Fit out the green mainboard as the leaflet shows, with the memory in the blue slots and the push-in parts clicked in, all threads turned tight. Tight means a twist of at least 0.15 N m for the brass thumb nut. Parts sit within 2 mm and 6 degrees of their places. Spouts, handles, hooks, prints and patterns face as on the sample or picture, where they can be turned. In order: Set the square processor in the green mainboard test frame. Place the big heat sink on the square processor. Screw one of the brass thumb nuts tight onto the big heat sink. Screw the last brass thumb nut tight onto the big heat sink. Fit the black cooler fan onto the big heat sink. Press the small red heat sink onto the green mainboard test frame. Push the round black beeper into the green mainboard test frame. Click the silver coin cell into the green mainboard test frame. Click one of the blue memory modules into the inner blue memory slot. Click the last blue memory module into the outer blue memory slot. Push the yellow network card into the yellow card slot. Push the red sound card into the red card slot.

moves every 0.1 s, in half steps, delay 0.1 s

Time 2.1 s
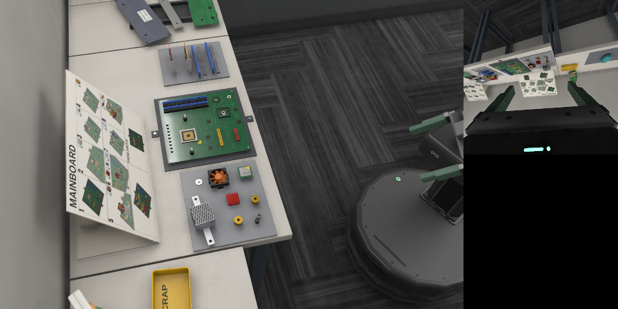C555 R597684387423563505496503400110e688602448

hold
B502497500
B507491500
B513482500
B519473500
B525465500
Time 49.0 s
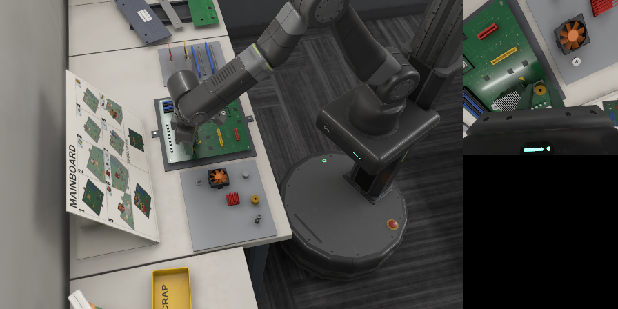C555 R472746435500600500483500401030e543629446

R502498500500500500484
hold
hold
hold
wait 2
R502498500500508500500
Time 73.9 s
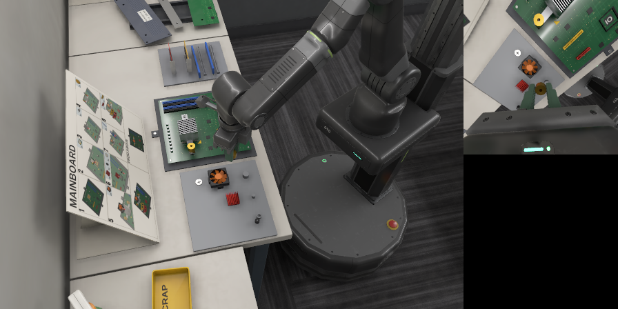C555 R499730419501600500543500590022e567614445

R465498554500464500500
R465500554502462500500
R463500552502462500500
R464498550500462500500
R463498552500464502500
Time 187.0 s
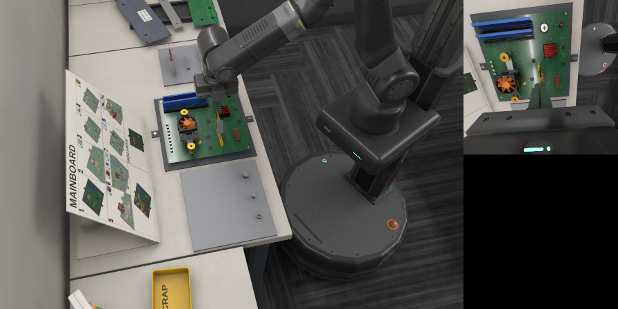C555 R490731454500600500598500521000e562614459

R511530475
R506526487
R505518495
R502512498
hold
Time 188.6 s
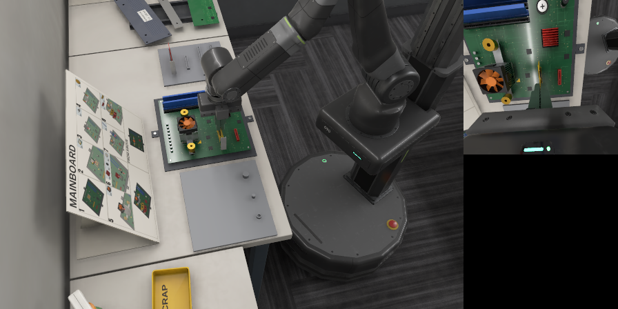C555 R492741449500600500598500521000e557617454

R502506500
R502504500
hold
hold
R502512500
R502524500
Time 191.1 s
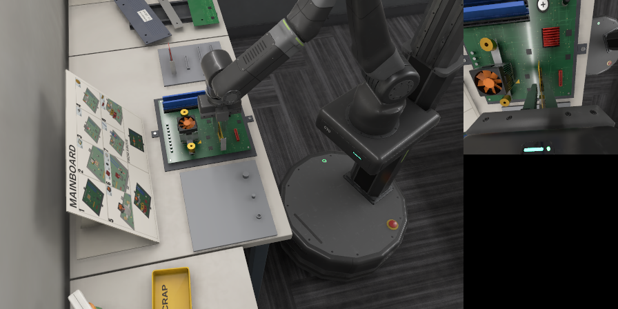C555 R492742449500600500598500522013e556617454

hold
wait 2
R502480500
R502458502
R494440517
R483434538
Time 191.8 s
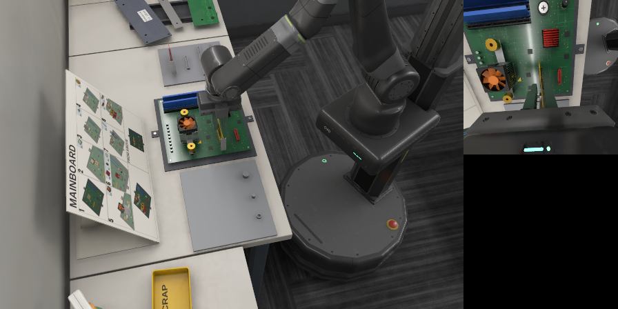C555 R492738449500600500598500522013e559615455

R470450563
R460470580
R455486587
R455494589502498500503
R457500589
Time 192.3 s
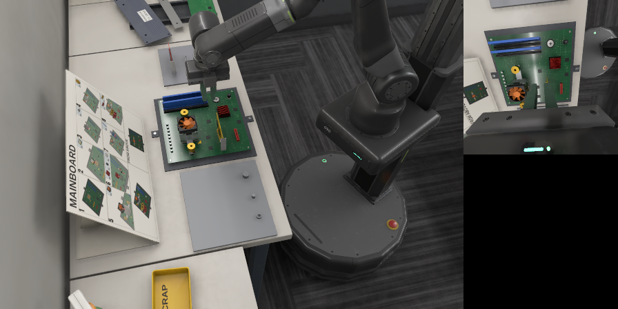C555 R481726469500600500598500522013e556616465

R457500589
R455498589
R455498589
R457500589
R457498589
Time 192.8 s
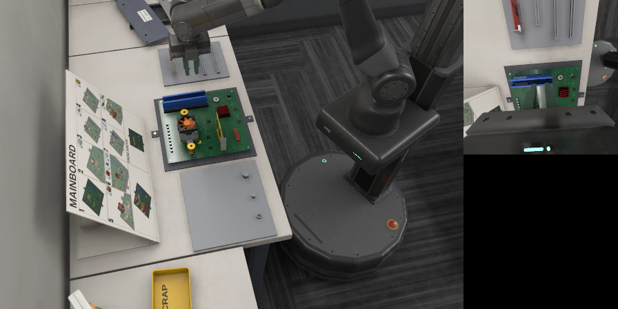C555 R469726492500600500597500522016e547621474

R457498587
R457500585500498502503
R460504578
R467506569
R473510557
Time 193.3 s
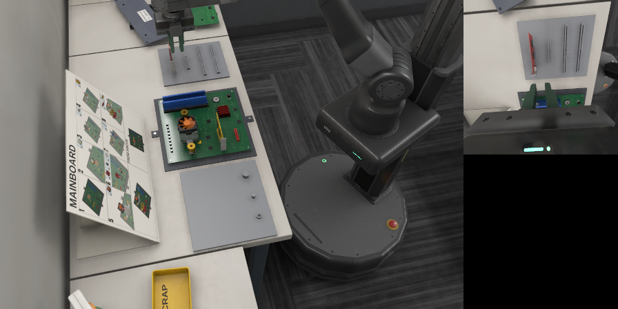C555 R457727516500600499597500523019e536631485

R478514546
R486518531
R492518519
R497516510
R500510504
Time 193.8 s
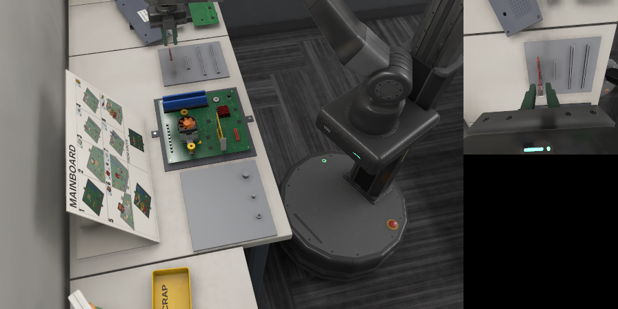C555 R451732527500600500597500523019e530639492

R502504500
hold
hold
R503514494500502500500
R503528490
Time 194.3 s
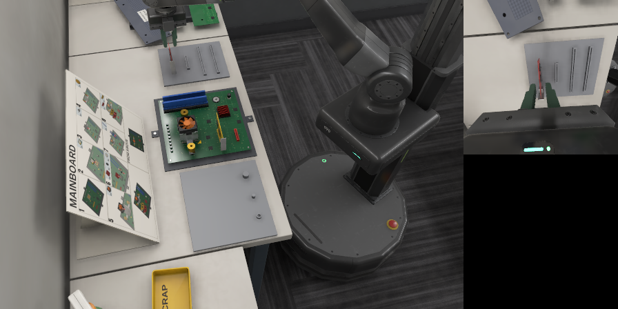C555 R450733528500600500597500523019e529640492

R503534490
R503532494500502500500
R502530498
R502526500
R504514500
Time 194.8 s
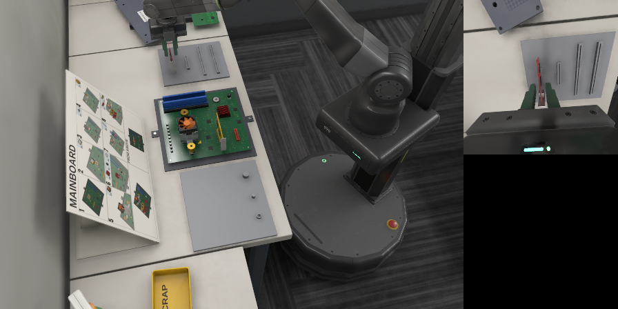C555 R450743526500600500598500522019e526644492

hold
R502496498
R502498498500500500481
hold
hold
hold
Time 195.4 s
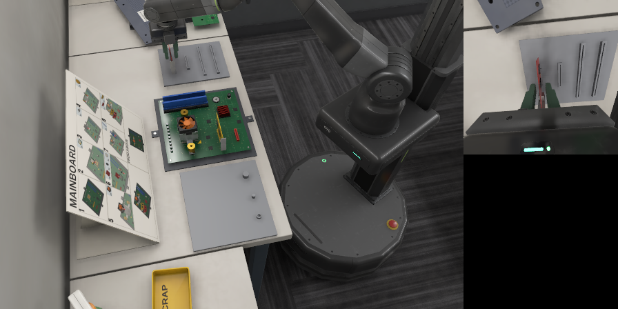C555 R450744526500600500598500522013e526644492

hold
hold
hold
hold
R502478500
R504456497
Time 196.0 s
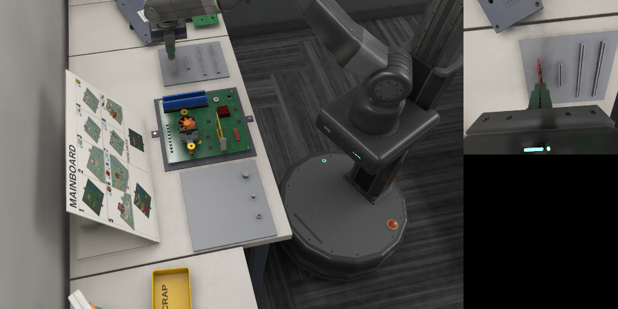C555 R450744526500600500598500522000e526644492

R512432485
R522420472
R536428452
R551448434
R558468423
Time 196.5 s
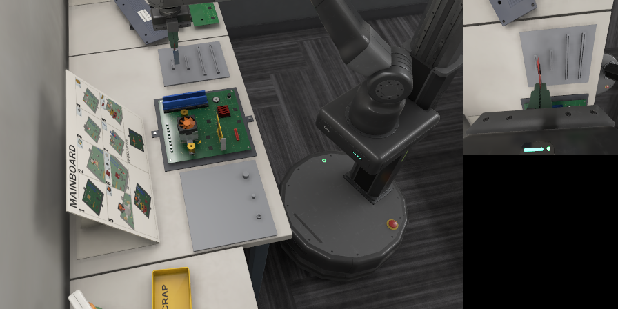C555 R456726518500600500598500522000e534633487

R560484419
R561494417
R561498417
R561498417
R561498417
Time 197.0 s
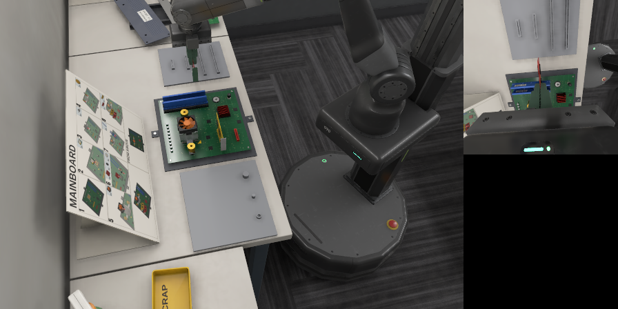C555 R474724493500600500598500522000e552618474

R561498417
R561498417
R563498417
R561498417
R561502417
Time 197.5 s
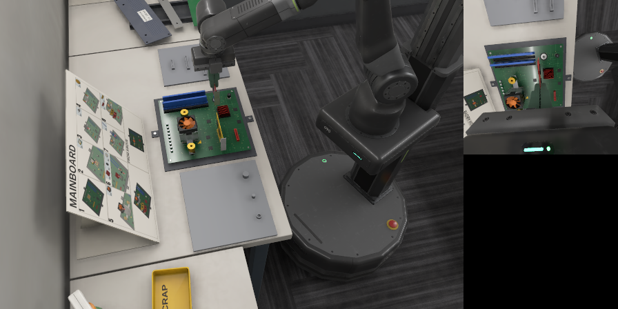C555 R489724472500600500598500522000e563612467

R558510419
R551522430
R543530443
R531538460
R519542474
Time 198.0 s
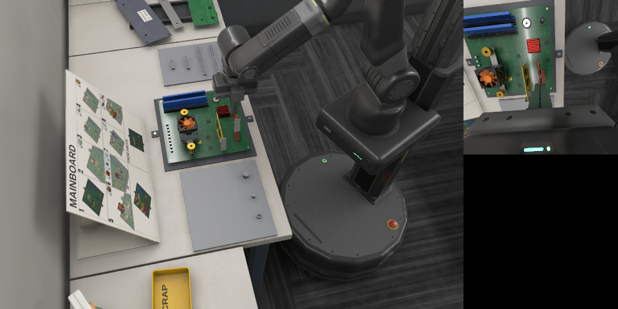C555 R503729453500600500598500522000e572609460

R510538485
R507530493
R504520499
R502512500
R502506500
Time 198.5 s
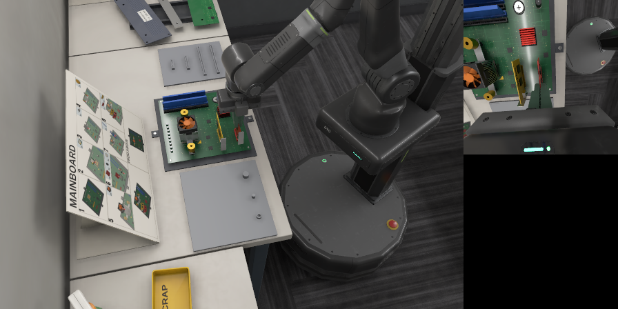C555 R505738450500600500598500522000e567611456

hold
hold
R502504500
R502510500
R502512500
R502508500
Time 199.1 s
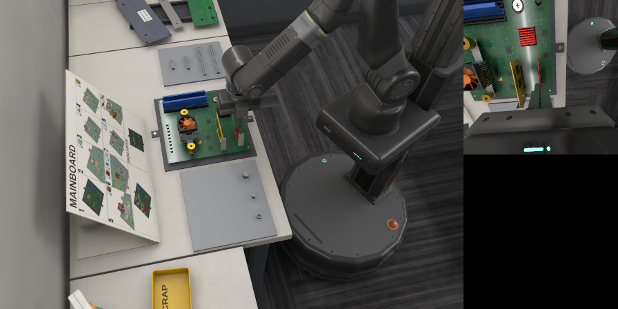C555 R505740450500600500598500522000e566612456

R502506500
R502506500
hold
hold
R502512500
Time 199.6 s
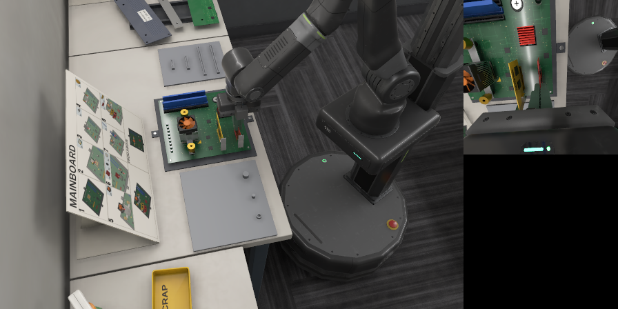C555 R505742450500600500598500522000e564613455

R502522500
R502532500
R502540500
R502542500
hold
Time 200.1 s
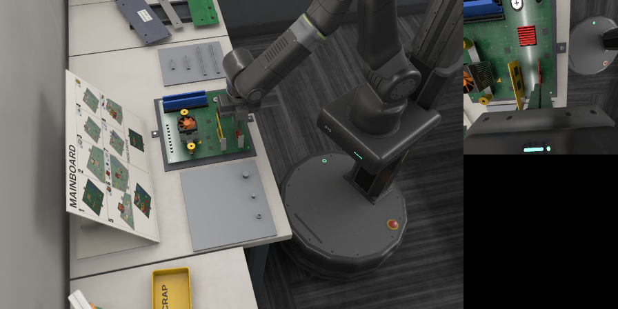C555 R505743450499600500598501522002e563613455

hold
hold
R502522500
R502510500
R502504500
R502500500
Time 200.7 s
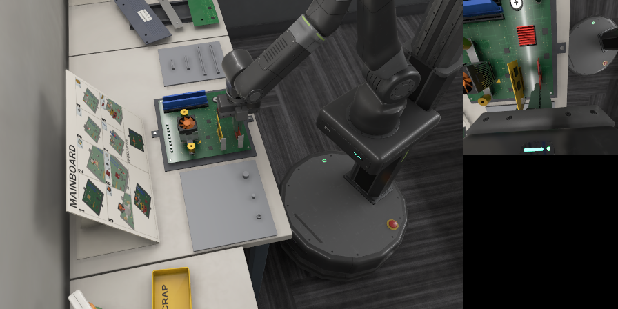C555 R505743450500600500598500522000e564613455

R502498500
R502496500
hold
hold
R502496500500500500513
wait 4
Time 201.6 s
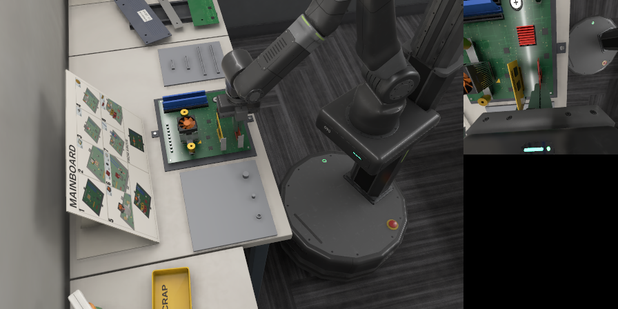C555 R505743450500600500598500522000e564613455

hold
hold
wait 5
R502482500
R502460500500500502503
R506434501
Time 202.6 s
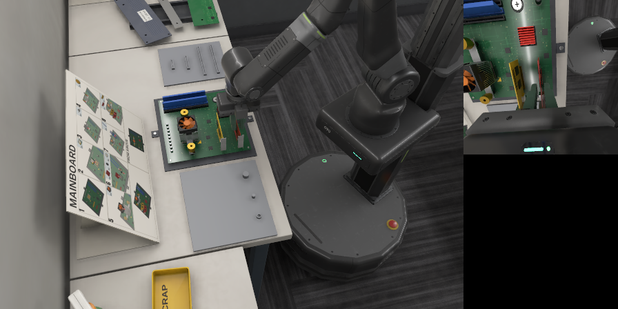C555 R504740450500600500598500522013e565612455

R510416501500500504523
R520408504499500512500
R530410506496500520524
R537424507495500526500
R537440509495500526512
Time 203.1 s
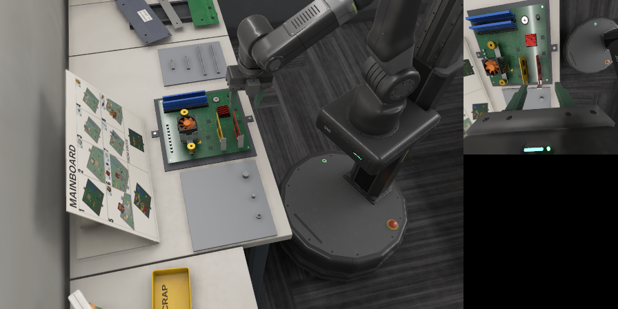C555 R510715451485599497597515521060e593603465

R530458506496500520500
R520474504496500514500
R510488501
hold
hold
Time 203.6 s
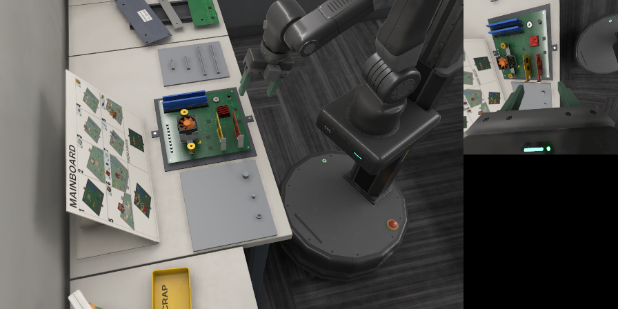C555 R515709452475597494594526521070e606602471

hold
hold
R500500500
R498500500
hold
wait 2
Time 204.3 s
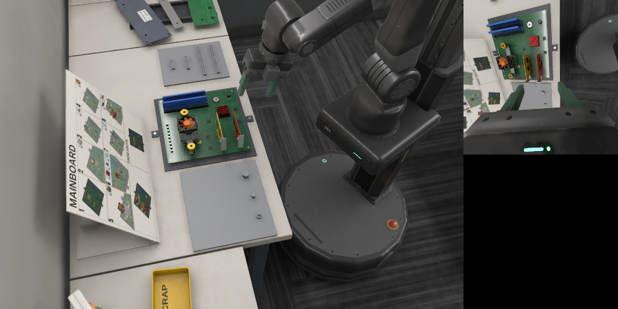C555 R515709452475597494594526521070e605602470

hold
hold
hold
hold
hold
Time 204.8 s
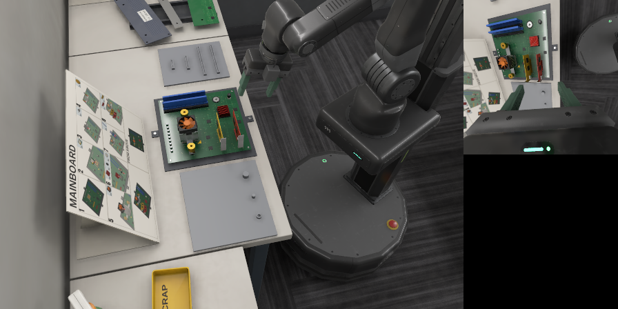C555 R515709452475597494594526521070e605602470

hold
hold
hold
hold
hold
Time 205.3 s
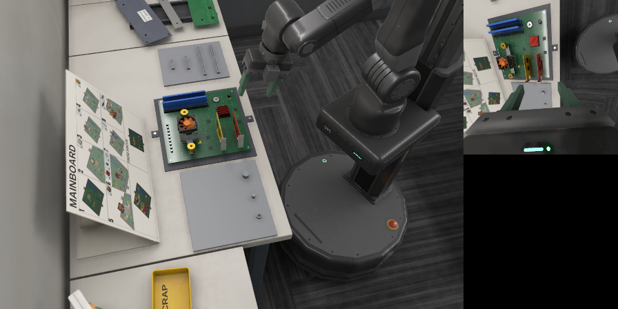C555 R515709452475597494594526521070e605602470

done
